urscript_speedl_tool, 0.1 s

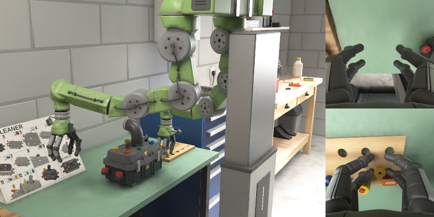R 21 667 1857, 0 100 0, -56 0 -83, 19, tips 18 -18 146, 18 17 146, -18 20 147, -18 -20 147. L -377 507 1369, 1 100 1, 57 -1 82, 63, tips 19 39 147, 18 -40 147, -18 -40 146, -18 39 147. Base. Camera 1480, 0 23 97, 100 -1 0

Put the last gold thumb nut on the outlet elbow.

speedl(in_tool([0.000, 0.000, -0.080, 0.00, 0.00, 0.00]), a=5) # right
rq_move(215) # right
set_thumb([0.000, 0.000, 0.000]) # right
set_index([0.000, 0.000, 0.000]) # right
set_middle([0.000, -0.015, -0.005]) # right
set_ring([0.000, 0.009, 0.005]) # right
speedl(in_tool([0.000, 0.000, 0.000, 0.00, 0.00, 0.00]), a=5) # left
rq_move(128) # left
set_thumb([0.000, 0.000, 0.000]) # left
set_index([0.000, 0.000, 0.000]) # left
set_middle([0.000, 0.000, 0.000]) # left
set_ring([0.000, 0.000, 0.000]) # left
set_base([0.000, 0.000, 0.00])
